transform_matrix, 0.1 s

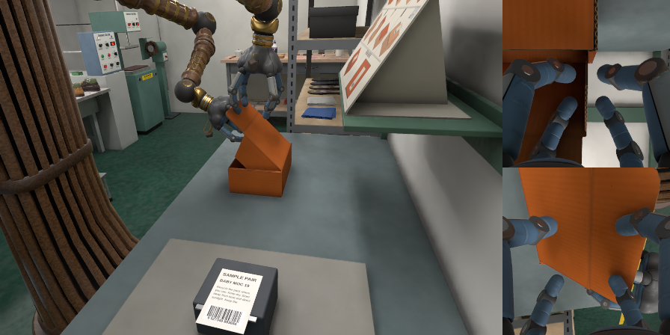R 636 64 245, -14 1 -99, -63 77 10, 99, tips 0 -59 179, 60 0 179, 0 60 179, -60 0 179. L 615 175 133, 88 -11 -47, -24 74 -62, 44, tips 0 32 179, 32 0 179, 0 -31 178, -32 0 179. Base. Camera 757 -877 500, -13 89 -44, 99 13 -4
right matrix: -0.766 -0.627 -0.140 0.636 -0.635 0.773 0.014 0.064 0.099 0.100 -0.990 0.245; gripper: 0.099; thumb: 0.000 -0.059 0.179; index: 0.060 0.000 0.179; middle: 0.000 0.060 0.179; ring: -0.060 0.000 0.179
left matrix: -0.415 -0.242 0.877 0.615 -0.661 0.742 -0.108 0.175 -0.625 -0.625 -0.468 0.133; gripper: 0.044; thumb: 0.000 0.032 0.179; index: 0.032 0.000 0.179; middle: 0.000 -0.031 0.178; ring: -0.032 0.000 0.179
base: 0.000 0.000 0.000

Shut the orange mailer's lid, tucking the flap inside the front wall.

right matrix: -0.766 -0.628 -0.140 0.635 -0.635 0.772 0.013 0.064 0.099 0.099 -0.990 0.246; gripper: 0.100; thumb: 0.000 -0.060 0.179
left matrix: -0.413 -0.242 0.878 0.588 -0.662 0.742 -0.106 0.179 -0.626 -0.625 -0.467 0.148; middle: 0.000 -0.032 0.179
